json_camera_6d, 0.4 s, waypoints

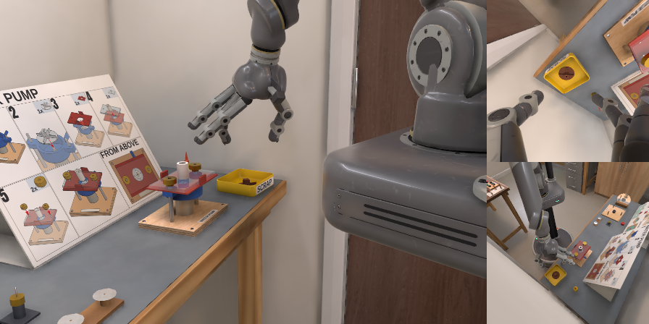R 17 -62 1089, -15 83 54, -94 6 -34, 90, tips 0 -58 176, 30 125 157, 0 55 178, -30 124 157. Base. Camera 1192, -1 -96 -27
{"arm": {"position": [0.017, -0.062, 1.089], "rotation": [0.310, 0.559, -0.769, -0.940, 0.057, -0.337], "gripper": 0.090, "thumb": [0.000, -0.058, 0.176], "index": [0.030, 0.125, 0.157], "middle": [0.000, 0.055, 0.178], "ring": [-0.030, 0.124, 0.157]}, "base": [0.000, 0.000, 0.000]}

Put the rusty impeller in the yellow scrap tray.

{"arm": {"position": [0.025, -0.107, 1.058], "rotation": [0.268, 0.732, -0.627, -0.934, 0.037, -0.356], "gripper": 0.090, "thumb": [0.000, -0.057, 0.176], "index": [0.030, 0.125, 0.156], "middle": [0.000, 0.056, 0.178], "ring": [-0.030, 0.124, 0.157]}, "base": [0.000, 0.000, 0.000]}
